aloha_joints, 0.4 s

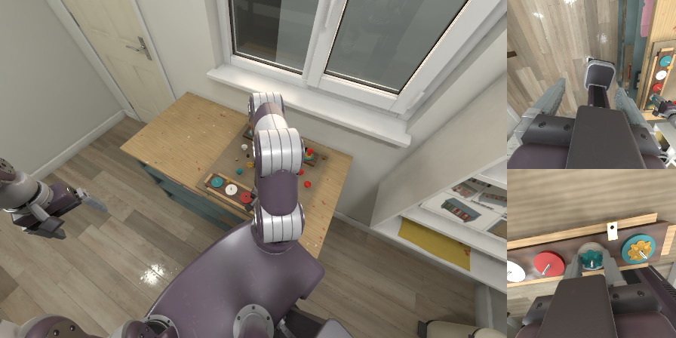R joints 37 36 51 113 1 -21 35, 213 -305 59, 0 0 -100, -95 -31 0, 40. L joints -2 13 3 109 0 55 2, 415 176 395, 0 0 -100, 0 -100 0, 94. Torso joints 805. Base. Head -43 57. Camera -7 -48 888, 40 -37 -84, -68 -73 0
[-0.032, 0.230, 0.046, 1.909, 0.000, 0.957, 0.032, 1.00, 0.647, 0.634, 0.896, 1.975, 0.010, -0.366, 0.602, 0.43, 0.805, 0.000, 0.000, 0.000, -0.745, 1.001]

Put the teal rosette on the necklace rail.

[-0.033, 0.231, 0.046, 1.908, 0.000, 0.957, 0.033, 1.00, 0.646, 0.637, 0.897, 1.972, 0.011, -0.366, 0.611, 0.56, 0.805, 0.000, 0.000, 0.000, -0.745, 1.000]
